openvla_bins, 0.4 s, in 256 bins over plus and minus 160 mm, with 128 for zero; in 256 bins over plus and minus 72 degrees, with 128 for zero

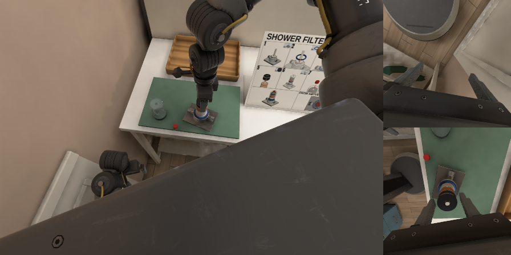R 39 -98 608, 0 43 90, -5 -90 43, 58. L -280 218 754, -3 48 88, -97 18 -13, 110. Camera 1439, 0 -44 -90

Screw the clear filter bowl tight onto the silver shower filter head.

100 116 108 128 121 114 135 128 128 128 128 128 128 255
